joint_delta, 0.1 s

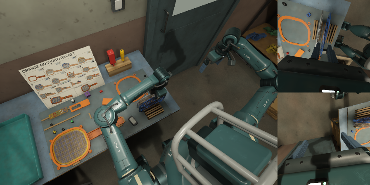R joints 126 74 -99 103 -74 113 -149, 382 -399 325, 0 0 -100, 0 100 0, 110. L joints 95 2 -83 86 -87 98 -6, 413 -70 218, 3 1 -100, -100 0 -3, 24. Torso joints 380. Base. Camera 137 214 989, 38 -25 -89, -48 -87 3

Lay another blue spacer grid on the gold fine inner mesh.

R500501500500500500500500 L500496500498498498501500 B500500500
